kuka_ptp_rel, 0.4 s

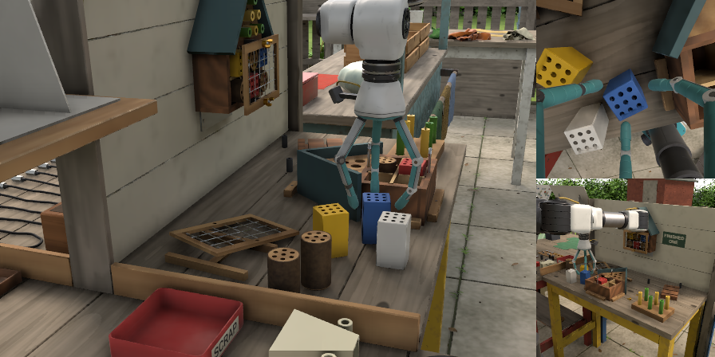R joints 85 44 -95 104 -97 82 43, 466 -125 927, 0 0 -100, -95 -30 0, 70, tips 0 -41 199, 36 20 199, -36 21 199. Torso joints 419. Base. Camera 738 821 1310, -9 -94 -34, -99 10 -2

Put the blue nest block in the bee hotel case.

GRIP(61.4)
SET_thumb({thumb_x 0.0, thumb_y 5.2, thumb_z 0.0})
SET_index({index_x -4.4, index_y -2.1, index_z 0.0})
SET_middle({middle_x 4.0, middle_y -2.0, middle_z 0.0})
